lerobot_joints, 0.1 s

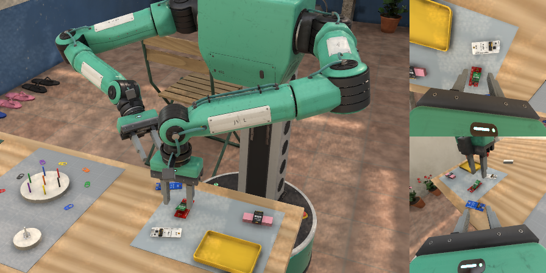R joints 68 51 -85 120 -124 29 19, 562 -57 69, 43 74 -51, 87 -50 0, 40. L joints 94 23 -103 79 96 -80 -111, 675 100 52, 0 0 -100, 23 -97 0, 47. Torso joints 545. Camera 1332 555 720, -74 -43 -52, -50 86 0
{"right_j1.pos": 68.5, "right_j2.pos": 51.1, "right_j3.pos": -84.9, "right_j4.pos": 120.3, "right_j5.pos": -124.2, "right_j6.pos": 28.9, "right_j7.pos": 19.3, "right_grip.pos": 36, "left_j1.pos": 94.4, "left_j2.pos": 23.0, "left_j3.pos": -102.9, "left_j4.pos": 79.1, "left_j5.pos": 96.1, "left_j6.pos": -79.7, "left_j7.pos": -111.4, "left_grip.pos": 42, "t1.pos": 544.8}

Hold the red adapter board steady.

{"right_j1.pos": 67.6, "right_j2.pos": 50.3, "right_j3.pos": -84.7, "right_j4.pos": 119.6, "right_j5.pos": -125.3, "right_j6.pos": 28.9, "right_j7.pos": 19.6, "right_grip.pos": 36, "left_j1.pos": 93.9, "left_j2.pos": 23.1, "left_j3.pos": -103.0, "left_j4.pos": 79.4, "left_j5.pos": 95.5, "left_j6.pos": -79.1, "left_j7.pos": -111.0, "left_grip.pos": 42, "t1.pos": 545.0}
